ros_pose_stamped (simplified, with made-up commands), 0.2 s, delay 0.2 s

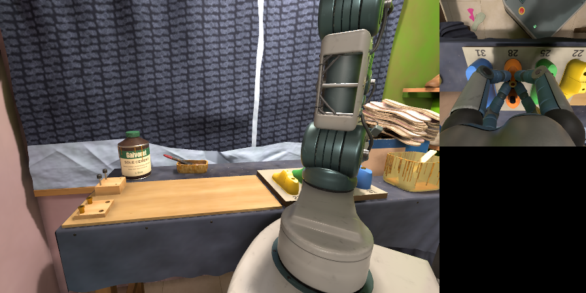R 40 -398 98, -1 0 -100, 100 -7 -1, 16, tips 0 -17 156, 18 0 156, 0 17 156, -17 0 156. Base. Camera 55 339 324, 51 -82 -25, -85 -53 1
pose: {position: {x: 0.0404, y: -0.3982, z: 0.0980}, orientation: {x: -0.730, y: -0.683, z: 0.002, w: 0.002}}
gripper: {position: 0.0159}
thumb: {thumb_x: 0.0000, thumb_y: -0.0175, thumb_z: 0.1561}
index: {index_x: 0.0176, index_y: 0.0000, index_z: 0.1564}
middle: {middle_x: 0.0000, middle_y: 0.0174, middle_z: 0.1564}
ring: {ring_x: -0.0174, ring_y: 0.0000, ring_z: 0.1563}
base: {forward: 0.0000, left: 0.0000, turn_left: 0.000}

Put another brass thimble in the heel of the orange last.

pose: {position: {x: 0.0403, y: -0.3983, z: 0.1059}, orientation: {x: -0.730, y: -0.683, z: 0.002, w: 0.001}}
gripper: {position: 0.0207}
thumb: {thumb_x: 0.0000, thumb_y: -0.0200, thumb_z: 0.1572}
index: {index_x: 0.0193, index_y: 0.0000, index_z: 0.1569}
middle: {middle_x: 0.0000, middle_y: 0.0201, middle_z: 0.1573}
ring: {ring_x: -0.0191, ring_y: 0.0000, ring_z: 0.1568}
base: {forward: 0.0002, left: 0.0000, turn_left: 0.000}
